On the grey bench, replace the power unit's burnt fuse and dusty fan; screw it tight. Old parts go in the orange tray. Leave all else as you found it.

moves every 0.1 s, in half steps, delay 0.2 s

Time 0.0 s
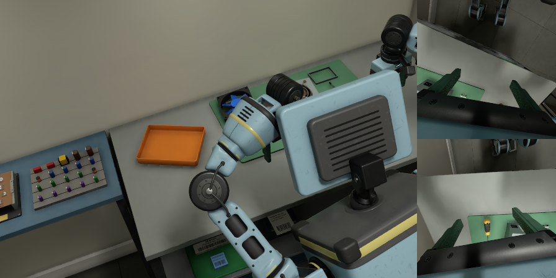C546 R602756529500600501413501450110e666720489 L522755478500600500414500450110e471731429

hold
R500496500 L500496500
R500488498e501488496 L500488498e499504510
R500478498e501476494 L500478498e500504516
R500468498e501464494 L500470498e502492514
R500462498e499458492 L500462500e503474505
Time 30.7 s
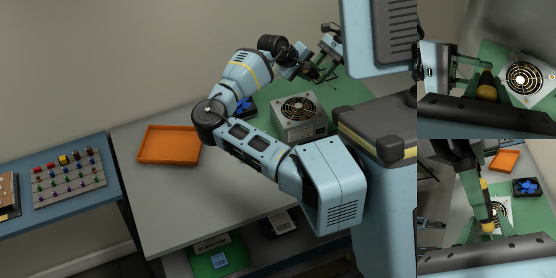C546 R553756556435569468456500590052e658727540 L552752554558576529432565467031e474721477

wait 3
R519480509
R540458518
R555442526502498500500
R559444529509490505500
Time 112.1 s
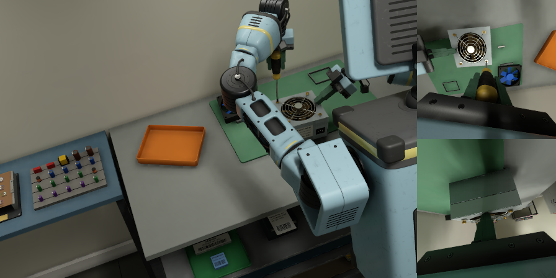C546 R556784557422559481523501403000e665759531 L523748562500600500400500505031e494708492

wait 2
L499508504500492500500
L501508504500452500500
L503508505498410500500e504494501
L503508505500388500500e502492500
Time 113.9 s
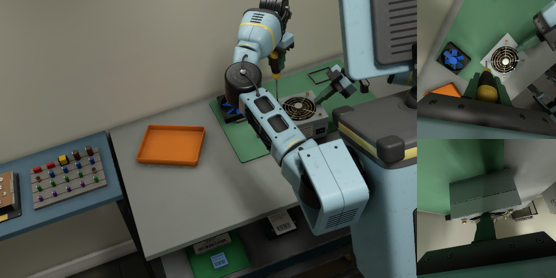C546 R556784558422559481523501403000e665759531 L523748564500600499577500437031e497705493

L493506503500384500500
L494506501500384500500
L496506501500384502500
L496506499500384502500
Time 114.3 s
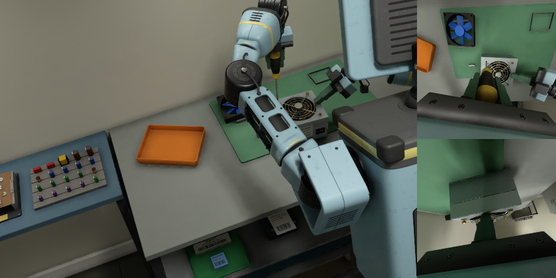C546 R556784557421559481523501403000e665760531 L522748564501600500598500518031e496703492

L496506499500384500500
L496506499500384500500
L498506498500384500500
L498506498500384500500
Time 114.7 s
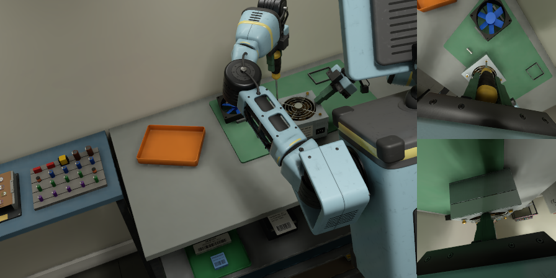C546 R556784558422559481523501403000e665760531 L521748563500600500550500587031e496702492

L500506498500390500500
L500506500500432500500
hold
L499506504500496500500
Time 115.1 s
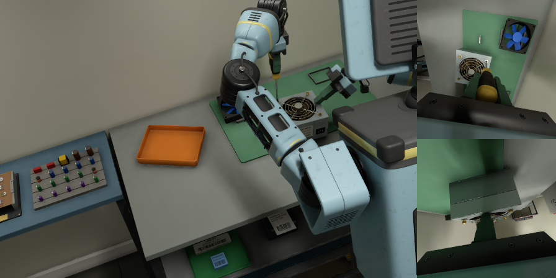C546 R556784558422559481523501403000e665760531 L521748562500600500462500593031e494700490

hold
hold
L497506504500500500500
hold
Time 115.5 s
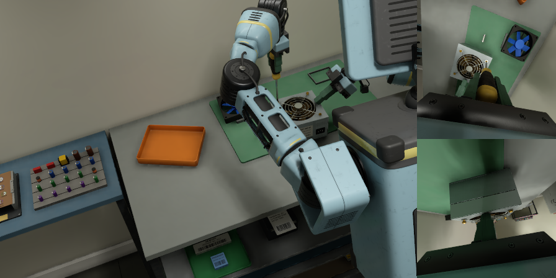C546 R556784558422559481523501403000e665760531 L521748562500600500458500591031e495700491

hold
L500500502
L500496502500508500500
L499496504500546500500
L497496506500588500500
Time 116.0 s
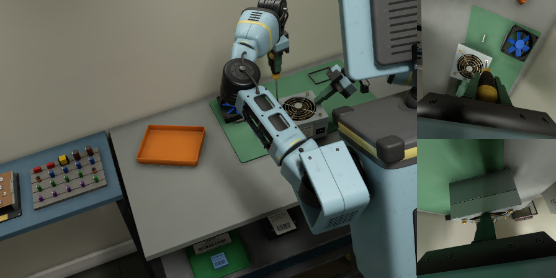C546 R556784558421559481523501403000e665760531 L521748562500600500458500591031e495700491

L499500506502608500500
L499500506502612500500
L499502504502614502500
L501500506500616500500
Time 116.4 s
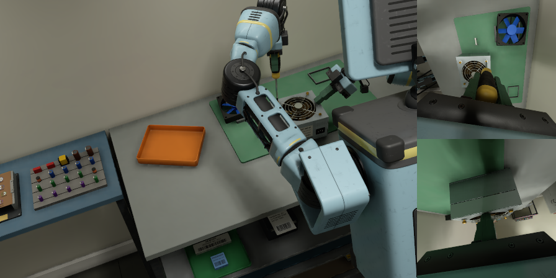C546 R556784558422559481523501403000e665760531 L521747563500600500511500599031e495701491

L503500507500618500500e508498503
L503500505502618500500
L504500503502618500500
L502504502500618500500
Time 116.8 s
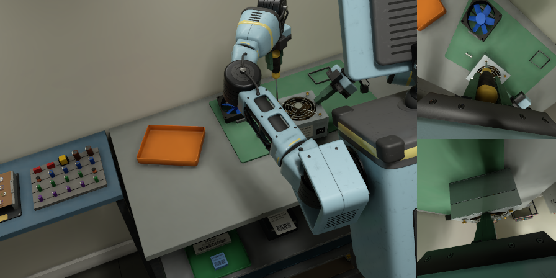C546 R556784558422559481523501403000e665759531 L521748564500600500583500556031e496702492

L504502503500618500500
L504500501500618500500
L504500501502616500500
L504500501502618500500
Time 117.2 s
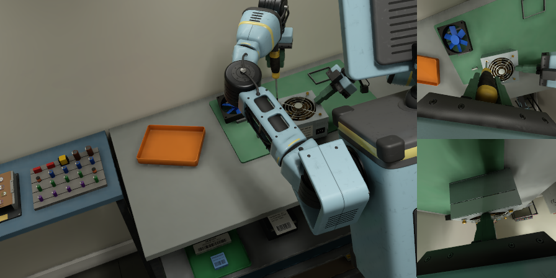C546 R556784558422559481523501403000e665759531 L522748564500600500592500461031e496704493

L502500498500618500500
L502500498500618500500
L501502496500618500500
L499500496500618500500
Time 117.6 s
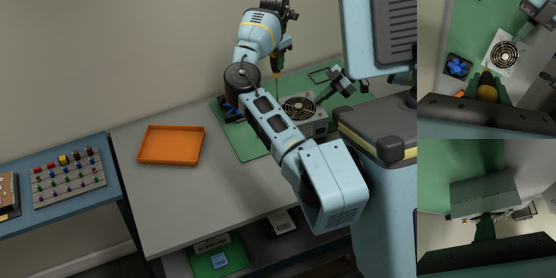C546 R556784558422559481523501403000e665759531 L523747564500600500527500404031e496705493

L498500498500616500500
L498500498502618500500
L498500498502618500500
L496502497500614500500e496498497
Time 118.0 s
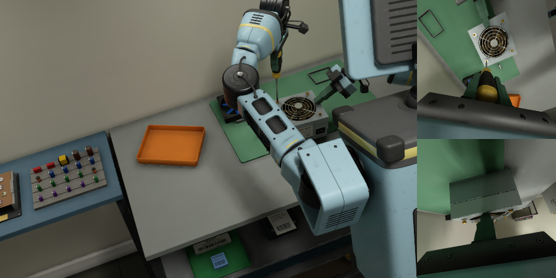C546 R556784558422559481523501403000e665759531 L523747563500600500443500418031e495707492

L498506500500578502500
L498510502500528500500
L502508502500466500500
L501506504500414500500
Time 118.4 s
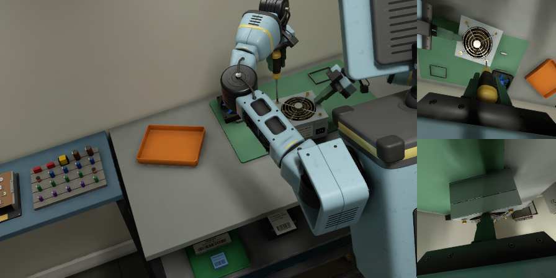C546 R556784558422559481523501403000e665759531 L523748562500600500404500472031e494707492

L503506507498388500500
L501506506498380500500
L501506506500380500500
L499506506500380500500
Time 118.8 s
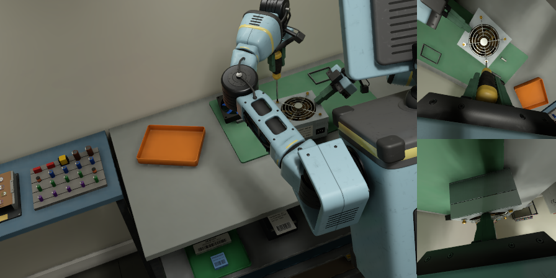C546 R556784558422559481523501403000e665759531 L523748562500600500430500428031e495707492

L497506508500380500500
L497506508500380500500
L497506508500380500500e502494500
L495506505500380500500e500488498
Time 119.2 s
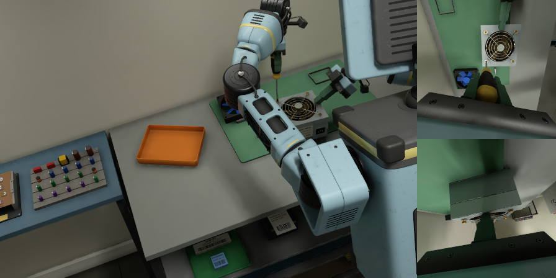C546 R556784558422559481523501403000e665759531 L523748563500600500522500403031e496706493

L495506505500378500500
L495506505500378500500
L495506503500380500500
L494506501500380500500
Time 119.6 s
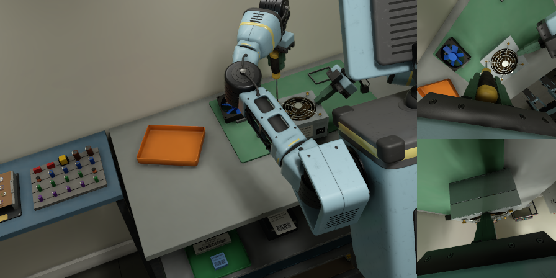C546 R556784558422559481523501403000e665759531 L523748564500600500590500456031e497704493

L494506501500380500500
L496506501500382500500
L496506499500380500500
L496506499500382500500
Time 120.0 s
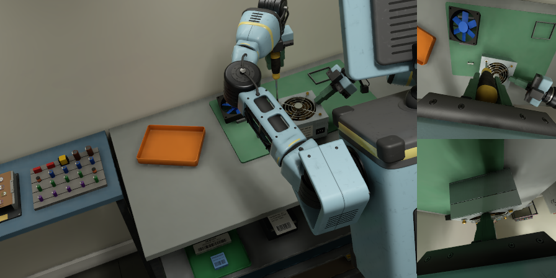C546 R556784558422559481523501403000e665759531 L522748564500600500591500542031e496703492

L496506499498382500500
L498506500498382500500
L500506498500384500500e495488493
L500506498500388500500
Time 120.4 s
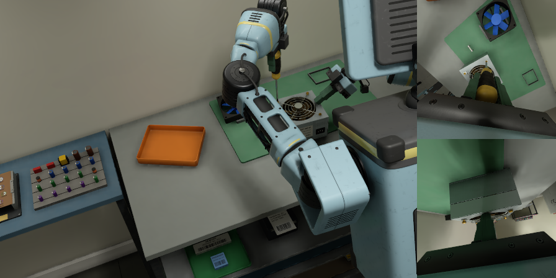C546 R556784558422559481523501403000e665759531 L521748563500600500526500597031e495702491

L500506500500416500500
L500506502498460500500
hold
L500506502500498500500
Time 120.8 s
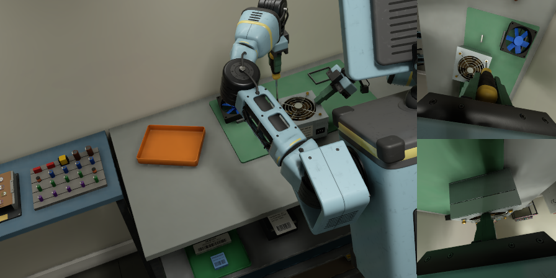C546 R556784557422559481523501403000e665759531 L521748562500600500462500593031e495700491

hold
L498506502500498500500
L498502502
L500498502
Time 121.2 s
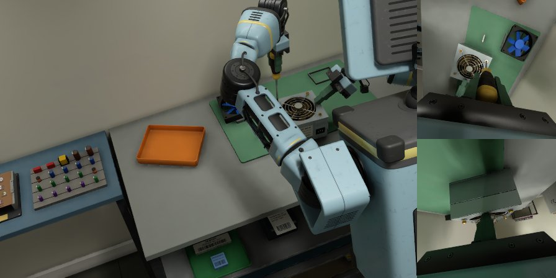C546 R556784558422559481523501403000e665759531 L521748562500600500458500591031e495700491

L499496504500528500500
L499496504500574500500
L497498506500604500500
L499500506502612500500
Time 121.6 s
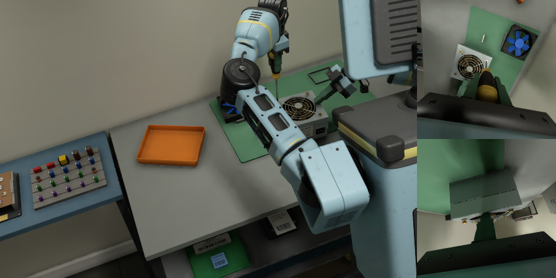C546 R556784558421559481523501403000e665759531 L521748562500600500465500594031e495700491

L499502506502614500500
L499500506502616500500
L501500504500618500500
L503500505500618502500
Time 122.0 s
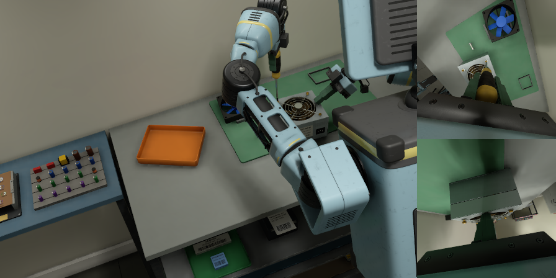C546 R556784558422559481523501403000e665759531 L521747563500600500553500585031e495703492

L503502505502618500500
L503502505502618500500
L504500503500618500500e504498501
L504500501500616500500
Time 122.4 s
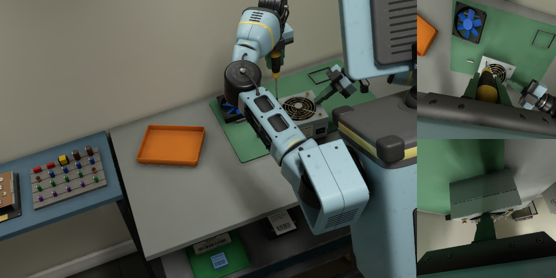C546 R556784558422559481523501403000e665759531 L522747564500600500597500523031e496704492

L504500501502616500500
L504502501502618500500
L502500498500618500500
L502500498500618500500
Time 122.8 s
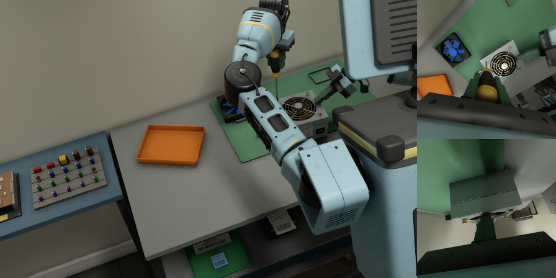C546 R556784558422559481523501403000e665759531 L523747564500600500580500440031e496704493

L500502498500618500500
L501502496500618500500
L501500496500618500500
L498500498502618500500
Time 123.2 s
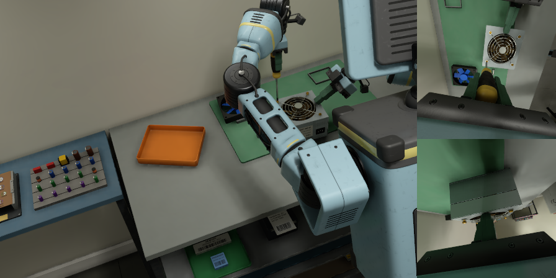C546 R556784558422559481523501403000e665759531 L523747563500600500504500400031e496706493

L496500497502616500500
L496500497500618500500
L498502500500596502500
L500508502500550500500
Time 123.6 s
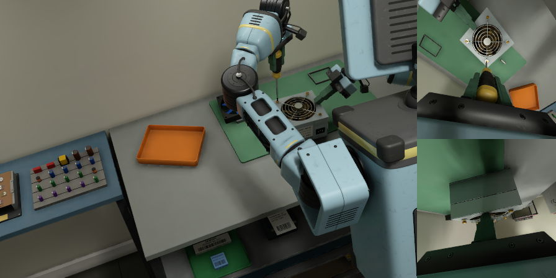C546 R556784558422559481523501403000e665759531 L523747562500600501425500434031e494707492

L500510502500492500500e497498495
L501508504500432500500e500494498
L503506505500396500500
L503506507498384500500
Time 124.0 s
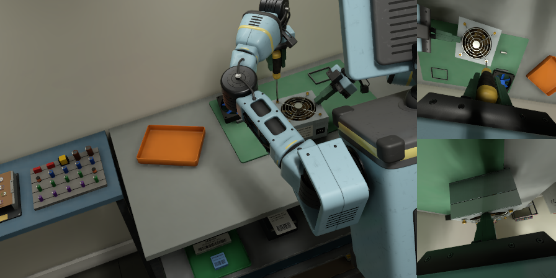C546 R556784558422559481523501403000e665759531 L523748562500600500408500460031e494707492

L501506508498380500500
L499506508500380500500
L499506506500380500500
L497506506500380500500
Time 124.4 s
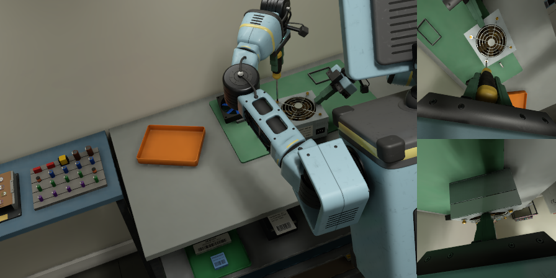C546 R556784558421559481523501403000e665759531 L523748563500600499470499404031e496706493

L497506506500380500500
L495506505500380500500
L495506505500382500500e500490498
L493506505500380500500
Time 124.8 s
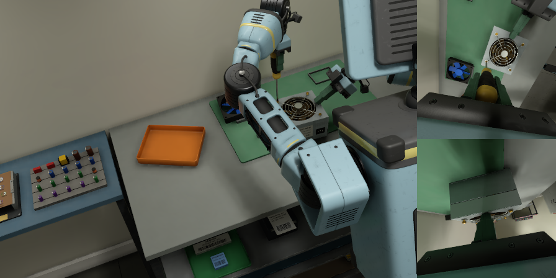C546 R556784558421559481523501403000e665759531 L523748564500600500546500411031e496706493

L493506503500380500500
L493506503500380500500
L494506501500382500500
L496506501498380500500
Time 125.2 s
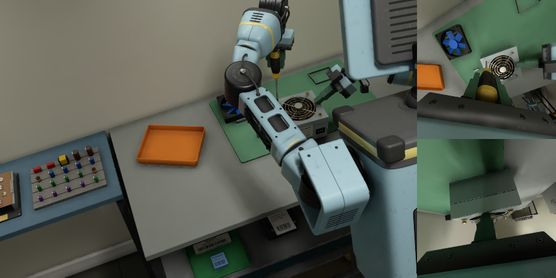C546 R556784558422559481523501403000e665759531 L522748564500600500599500490031e496704492

L496506499498380500500
L496506499500380500500
L496506497500382500500
L498506500498384500500
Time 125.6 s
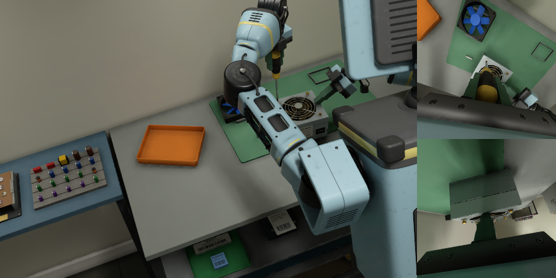C546 R556784558421559481523501403000e665759531 L521748563500600500571500571031e495703492

L498506500498384500500
L500506498498386500500e497488493
L500506498500402500500
L500506500500444500500
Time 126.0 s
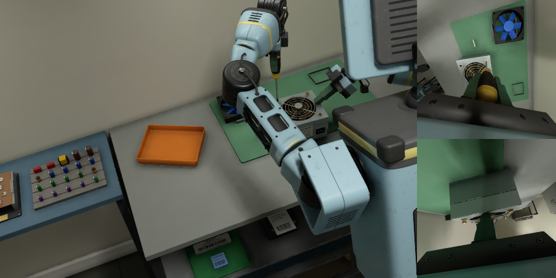C546 R556784558422559481523501403000e665759531 L521748563500600500503500600031e495702491

L500506502500480500500
hold
hold
L500502502
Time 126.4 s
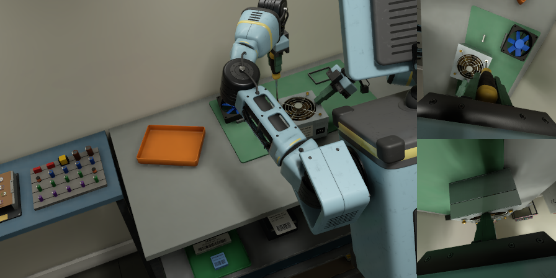C546 R556784558421559481523501403000e665759531 L521748562500600500458500591031e495700491

L500496502500506500500
L499496504500546500500
L497496506500588500500
L499500506500608500500
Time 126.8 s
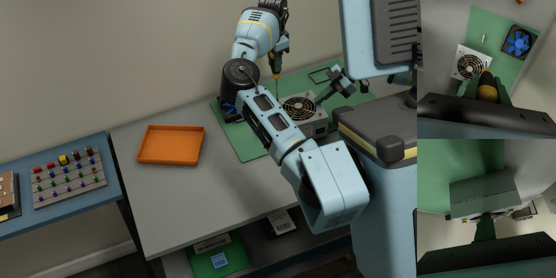C546 R556784558421559481523501403000e665759531 L521747562500600500471500596031e495700491

L499500506500612500500
L499502506502614500500
L501500506502616500500
L501500506502616500500
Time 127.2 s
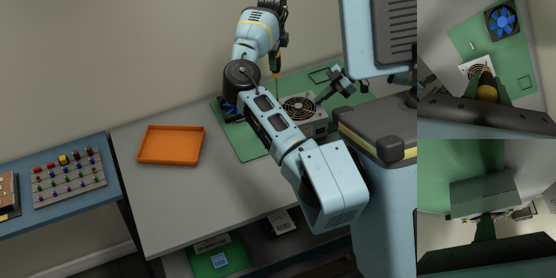C546 R556784558422559481523501403000e665759531 L521747563500600500542500591031e495702492

L503500505500616500500
L504502503500618500500
L504502503502618500500
L504500503502618500500
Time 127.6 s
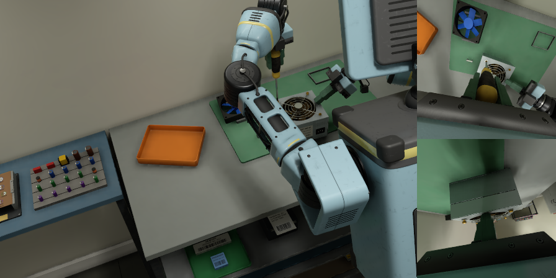C546 R556784558422559481523501403000e665759531 L522747564500600500599500515031e496704493

L504500501500618500500e502500500
L504500501500618500500
L504500501502618500500
L502500498502618500500
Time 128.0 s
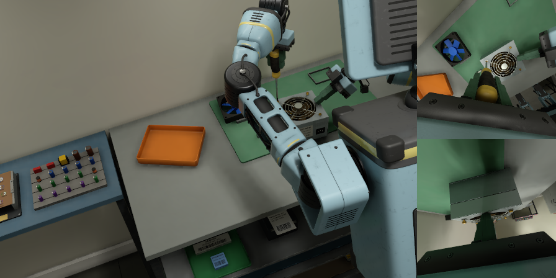C546 R556784558421559481523501403000e665759531 L523747564500600500581500441031e496705493

L501502496500616500500
L501502496500618500500
L500502498500618500500
L498500498500618502500
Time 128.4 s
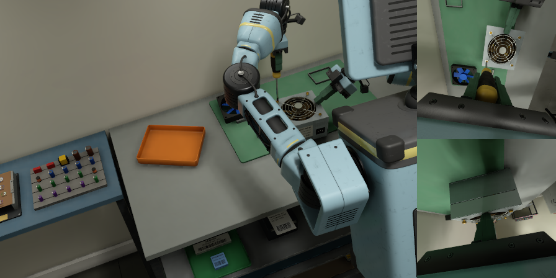C546 R556784558422559481523501403000e665759531 L523747563500600500506500400031e496706493

L498500498502618500500
L498500498502618500500e494498497
L496500497500614500500
L498504500500578500500
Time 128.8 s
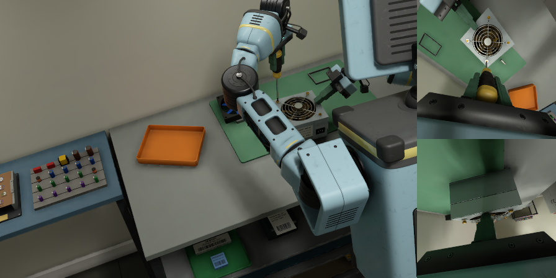C546 R556784558422559481523501403000e665759531 L523747562500600500419500441031e495707492

L498510502500528500500
L500510502500466500500
L503508505500414500500
L503506507498388500500
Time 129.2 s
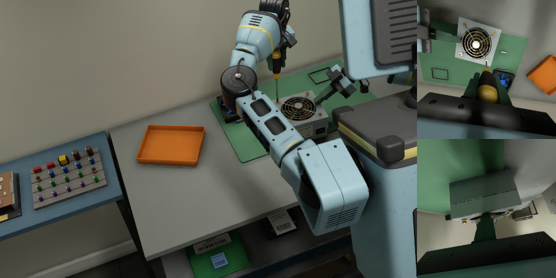C546 R556784558422559481523501403000e665759531 L523748562500600500405500469031e494707492

L501506508498380500500
L501506506500380500500
L499506506500380500500
L497506508500380498500e502492500
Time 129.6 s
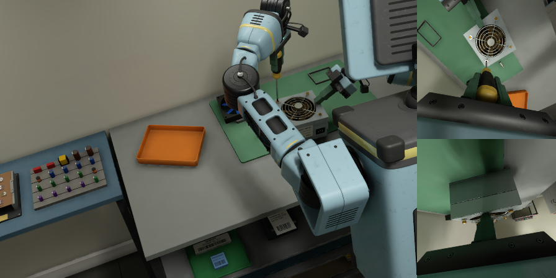C546 R556784558421559481523501403000e665759531 L523748563500600500458500409031e495707493

L497506508500380498500
L497506506500380500500
L497506506500380500500
L495506505500380500500
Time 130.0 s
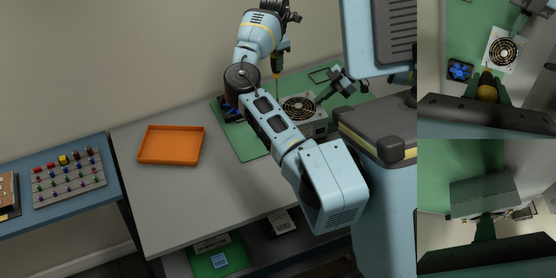C546 R556784558422559481523501403000e665759531 L523748564500600500553500415031e496705493

L495506505498380500500
L493506503500380500500
L496506501500380500500
L494506501500380500500
